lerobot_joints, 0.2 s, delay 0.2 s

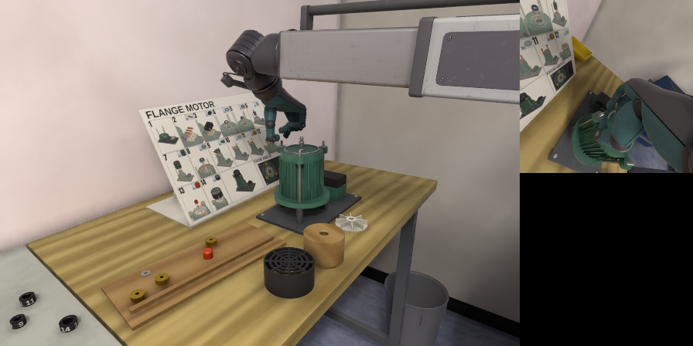R joints 3 93 201 -38 -95 91, 730 -148 1001, -1 -1 -100, -12 -99 2, 5, tips 17 30 104, 18 65 105, 7 36 86, -9 31 79, -18 32 70. Torso joints 667. Base. Camera 296 501 1194, 58 -74 -33, -80 -60 -4
{"j1.pos": 2.9, "j2.pos": 92.7, "j3.pos": 200.7, "j4.pos": -37.9, "j5.pos": -94.7, "j6.pos": 91.2, "grip.pos": 6, "thumb_x.pos": 17.3, "thumb_y.pos": 30.0, "thumb_z.pos": 103.7, "index_x.pos": 18.4, "index_y.pos": 64.9, "index_z.pos": 105.1, "middle_x.pos": 6.7, "middle_y.pos": 36.0, "middle_z.pos": 86.2, "ring_x.pos": -8.8, "ring_y.pos": 31.3, "ring_z.pos": 78.7, "little_x.pos": -18.2, "little_y.pos": 32.3, "little_z.pos": 70.2, "t1.pos": 667.2, "forward.pos": 0.0, "left.pos": 0.0, "turn_left.pos": 0.0}

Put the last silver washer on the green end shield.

{"j1.pos": -1.7, "j2.pos": 92.7, "j3.pos": 202.7, "j4.pos": -37.9, "j5.pos": -95.9, "j6.pos": 92.8, "grip.pos": 5, "thumb_x.pos": 17.3, "thumb_y.pos": 31.0, "thumb_z.pos": 103.7, "index_x.pos": 18.3, "index_y.pos": 64.9, "index_z.pos": 105.1, "middle_x.pos": 6.6, "middle_y.pos": 36.1, "middle_z.pos": 86.4, "ring_x.pos": -8.8, "ring_y.pos": 31.1, "ring_z.pos": 78.2, "little_x.pos": -17.7, "little_y.pos": 32.7, "little_z.pos": 70.5, "t1.pos": 667.2, "forward.pos": -0.1, "left.pos": 0.2, "turn_left.pos": 0.0}
